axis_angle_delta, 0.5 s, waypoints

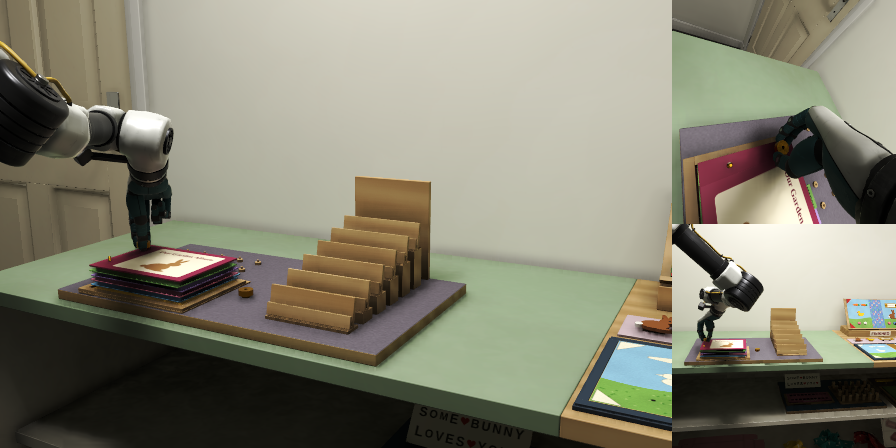R 368 -380 80, 0 1 -100, 87 49 0, 15, tips 16 33 123, 23 62 125, 6 64 125, -9 40 58, -21 40 52. Base. Camera -794 -989 400, 95 21 -23, 21 -98 -1

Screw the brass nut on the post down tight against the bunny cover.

position: 0.0 0.1 0.0; rotation: -0.01 0.00 -1.00 51.3; gripper: 0.0; thumb: 0.0 1.0 -0.3; index: -0.1 -0.7 -0.2; middle: -0.1 -0.8 -0.3; ring: -0.1 0.3 -0.2; little: 0.0 0.1 -0.1
base: 0.0 0.0 0.0
